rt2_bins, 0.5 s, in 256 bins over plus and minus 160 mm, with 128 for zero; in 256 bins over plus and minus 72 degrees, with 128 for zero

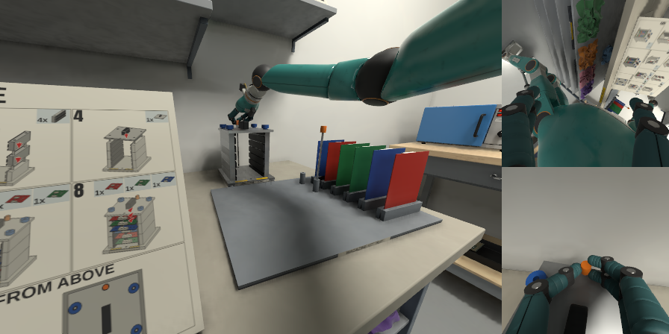R 718 -549 218, 80 -25 -54, -24 -97 8, 7, tips 0 -13 145, 12 11 147, -12 11 146. L 94 362 85, 40 -71 -58, 61 -27 75, 126, tips 0 75 145, 12 -74 147, -12 -74 147. Base. Head -46 16. Camera 173 -67 228, 67 -69 -28, -72 -70 0

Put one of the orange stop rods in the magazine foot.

0 128 128 127 128 128 128 255 128 122 131 128 134 131 128 132 130 128 128 128 128 128 128 0 128 128 128 128 128 128 128 128 128 128 128 128 128 128
